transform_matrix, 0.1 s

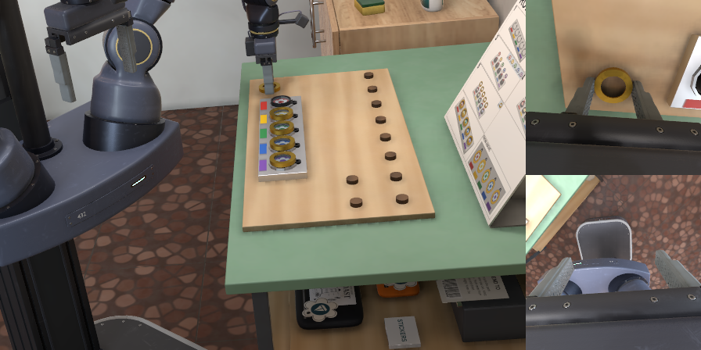R 335 -101 1134, 0 0 -100, 0 -100 0, 110. L 107 548 826, 0 0 -100, 62 -78 0, 49. Camera 1263 -812 1583, -58 65 -49, 78 62 -9
right matrix: 1.000 0.000 -0.001 0.335 0.000 -1.000 -0.002 -0.101 -0.001 0.002 -1.000 1.134; gripper: 0.110
left matrix: 0.784 0.621 -0.002 0.107 0.621 -0.784 -0.002 0.548 -0.003 0.000 -1.000 0.826; gripper: 0.049

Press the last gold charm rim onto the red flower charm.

right matrix: 1.000 -0.001 -0.001 0.335 -0.001 -1.000 -0.002 -0.101 -0.001 0.002 -1.000 1.134
left matrix: 0.784 0.621 -0.002 0.108 0.621 -0.784 -0.002 0.547 -0.003 0.000 -1.000 0.826; gripper: 0.039
